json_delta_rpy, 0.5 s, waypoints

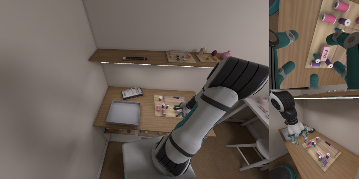R 365 -319 1067, 26 0 -97, 54 -83 14, 84, tips 0 -56 147, 45 -15 147, 27 38 147, -28 38 147, -45 -15 147. Base. Camera 19 169 1823, 67 -13 -73, -19 -98 0

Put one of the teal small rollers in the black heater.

{"arm": {"position": {"x": 73.3, "y": -8.2, "z": -17.9}, "rotation": {"roll": -13.3, "pitch": -4.8, "yaw": -7.6}, "grip": 0.41, "thumb": {"thumb_x": 0.0, "thumb_y": 14.8, "thumb_z": 0.1}, "index": {"index_x": -7.1, "index_y": 2.1, "index_z": 0.0}, "middle": {"middle_x": -4.5, "middle_y": -6.1, "middle_z": 0.0}, "ring": {"ring_x": 4.5, "ring_y": -6.1, "ring_z": 0.0}, "little": {"little_x": 7.1, "little_y": 2.1, "little_z": 0.0}}}
